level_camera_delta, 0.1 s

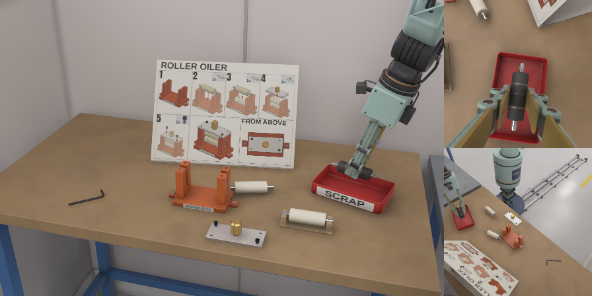R 350 633 1124, -23 96 15, 54 0 84, 31. Camera 721, 0 46 89, 100 0 0

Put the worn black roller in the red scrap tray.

R500500499500500499470
